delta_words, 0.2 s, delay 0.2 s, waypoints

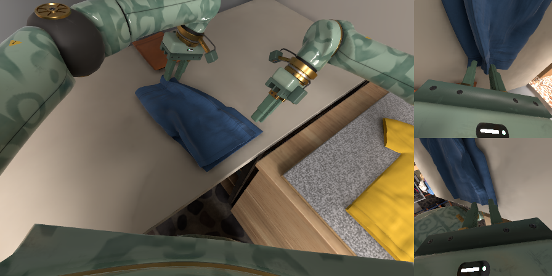R 137 390 288, -54 75 -37, 62 66 42, 24. L -105 392 446, -44 89 -11, -72 -43 -55, 28. Base. Head 5 60. Camera 559, 0 87 50, 100 0 0

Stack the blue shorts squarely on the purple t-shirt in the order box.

R right 9 up 18 away 13 tipaway 4 cw 4 tipright 9 L right 7 up 18 near 2 tipaway 3 ccw 4 tipright 8 B500500500 E501500
